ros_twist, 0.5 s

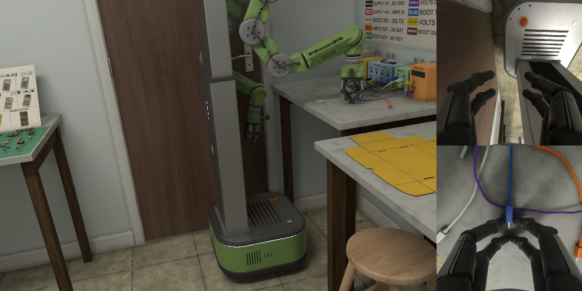R 395 -266 865, 0 0 -100, 79 -61 0, 10, tips 18 -13 145, 18 14 146, -18 7 147, -18 -7 147. L 56 192 600, -25 0 -97, 0 -100 0, 50, tips 18 33 146, 18 -33 146, -18 -33 146, -18 33 146. Base. Camera -407 -1714 1305, 14 93 -35, 98 -19 -10

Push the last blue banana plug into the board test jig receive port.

right_twist: {linear: {x: 0.000, y: 0.000, z: 0.000}, angular: {x: 0.00, y: 0.00, z: 0.00}}
right_gripper: {position: 0.022}
right_thumb: {thumb_x: 0.000, thumb_y: -0.014, thumb_z: 0.002}
right_index: {index_x: 0.000, index_y: 0.014, index_z: 0.002}
right_middle: {middle_x: 0.000, middle_y: 0.028, middle_z: 0.000}
right_ring: {ring_x: 0.000, ring_y: -0.027, ring_z: 0.000}
left_twist: {linear: {x: 0.000, y: 0.000, z: 0.000}, angular: {x: 0.00, y: 0.00, z: 0.00}}
left_gripper: {position: 0.050}
left_thumb: {thumb_x: 0.000, thumb_y: 0.000, thumb_z: 0.000}
left_index: {index_x: 0.000, index_y: 0.000, index_z: 0.000}
left_middle: {middle_x: 0.000, middle_y: 0.000, middle_z: 0.000}
left_ring: {ring_x: 0.000, ring_y: 0.000, ring_z: 0.000}
cmd_vel: {linear: {x: 0.000, y: 0.000}, angular: {z: 0.000}}
